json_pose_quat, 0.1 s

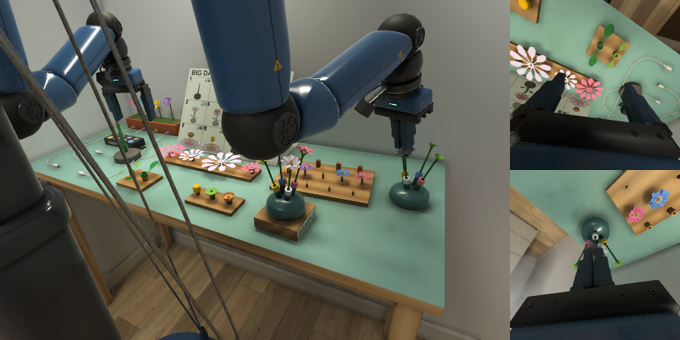R 459 -383 176, 26 -16 -95, 46 89 -3, 7. L 330 292 211, 10 3 -99, -29 96 0, 94. Base. Camera -201 -403 455, 75 45 -48, 48 -87 -7
{"right": {"position": [0.459, -0.383, 0.176], "rotation": [0.145, 0.234, 0.960, -0.050], "gripper": 0.007}, "left": {"position": [0.330, 0.292, 0.211], "rotation": [0.050, -0.149, 0.988, 0.008], "gripper": 0.094}, "base": [0.000, 0.000, 0.000]}

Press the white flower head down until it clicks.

{"right": {"position": [0.461, -0.384, 0.174], "rotation": [0.140, 0.234, 0.961, -0.050], "gripper": 0.000}}
